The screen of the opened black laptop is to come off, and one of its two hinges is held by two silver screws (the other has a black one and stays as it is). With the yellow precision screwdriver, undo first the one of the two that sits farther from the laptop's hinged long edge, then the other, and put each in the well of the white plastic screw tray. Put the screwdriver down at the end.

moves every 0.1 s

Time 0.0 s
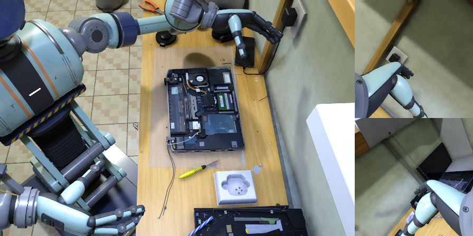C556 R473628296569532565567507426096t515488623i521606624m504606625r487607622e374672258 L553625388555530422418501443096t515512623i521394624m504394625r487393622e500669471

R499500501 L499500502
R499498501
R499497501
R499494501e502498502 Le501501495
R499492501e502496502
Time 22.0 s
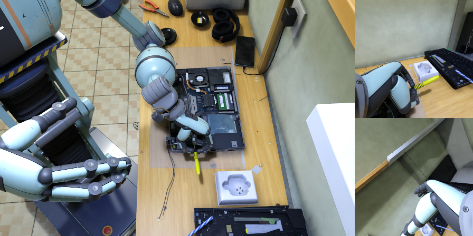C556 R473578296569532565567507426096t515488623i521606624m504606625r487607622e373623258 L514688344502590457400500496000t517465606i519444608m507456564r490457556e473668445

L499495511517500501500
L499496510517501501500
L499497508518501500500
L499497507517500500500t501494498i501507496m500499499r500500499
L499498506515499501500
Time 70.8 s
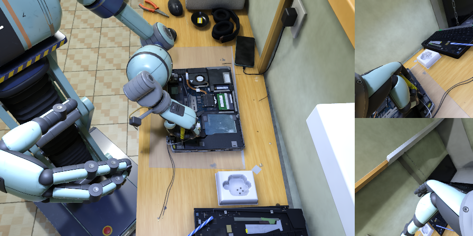C556 R473579296569532565567507426096t515488623i521606624m504606625r487607622e372623258 L505685355505600499401505516000t517464607i519444608m507454562r490457555e481665439

L499501501
hold
Lt505477484i505521484
L500501500501500502500t505481488i504518488
L501501500501500503500t504484490i503515490
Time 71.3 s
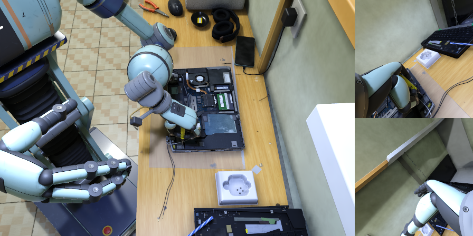C556 R473579296569532565567507426096t515488623i521606624m504606625r487607622e372623258 L505685355504600500401503516000t517465607i519444608m507455562r490457555e481665439

L501500500500500503500t504486492i503513492
L501500499500500503500t504488493i503512493
Lt503489494i502511494
Lt503490495i502510494
Li502509495
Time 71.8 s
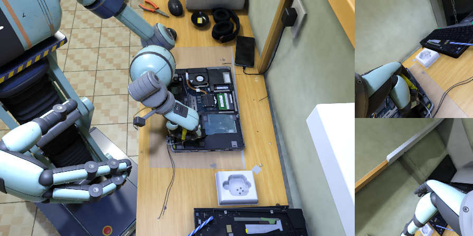C556 R473579296569532565567507426096t515488623i521606624m504606625r487607622e372623258 L506685355500600500401500516001t518465607i519444608m507455562r490457555e482665438

Lt503491495
Lt503491496i502508495
L500501501500499501500t502492496
Li501507496
L497501504495500498500t501493497
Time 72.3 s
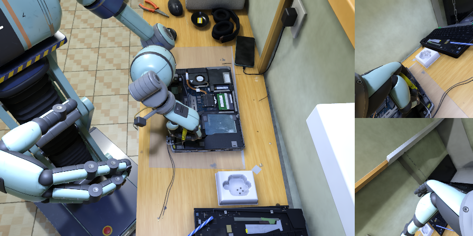C556 R473579296569532565567507426096t515488623i521606624m504606625r487607622e372623258 L506685355500600499401500516001t519465607i519444608m507455562r490457555e482665438

L496501507490500495500
L495501510487500494500
L495502509488500494500t501495498i500505498
L496501506493500496500t500498499i500502499
Lt500501500i501500500
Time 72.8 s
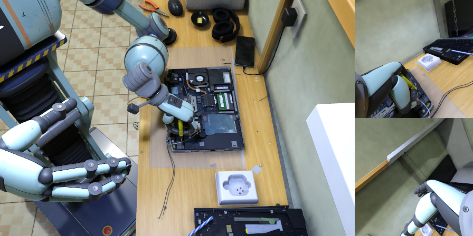C556 R473579296569532565567507426096t515488623i521606624m504606625r487607622e372623258 L504685358508598482402511515001t518465607i519444608m507455562r490457555e476664451

L500501500i500499500
Lt501501500i500499500
Lt501501500i500498500
Lt501504500i500497500
Li500497500
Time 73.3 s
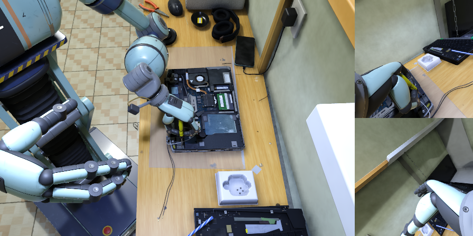C556 R473579296569532565567507426096t515488623i521606624m504606625r487607622e372623258 L505685357508598482402511515006t519468607i519441608m507455562r490457555e476664451

Lt500503500
Lt499500500i499498500m500501505r500502504
Lt499498500i499498500m500501506r500501505
L499499501m500500506r500500507
Lm499500506r500501506
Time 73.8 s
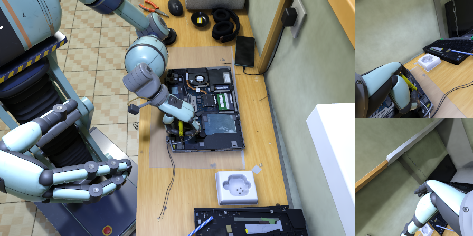C556 R473579296569532565567507426096t515488623i521606624m504606625r487607622e372623258 L505685357508598482402511515007t518468607i518438608m507455569r490458561e476664451

Lm499501505r500501505
Lm500501504r500502503
Lm500500502r500501502
L499500501m500500502
L499501501m500500501
hold
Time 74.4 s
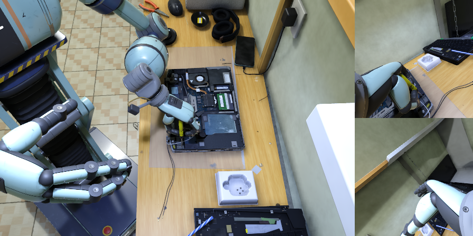C556 R473579296569532565567507426096t515488623i521606624m504606625r487607622e372623258 L505685357509598482402511515006t518468607i518438608m506456574r490460566e476665451

L499501501
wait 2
L499498501499499500500
L499497502499501499500
L501498502499514499500
L503500501500528500500
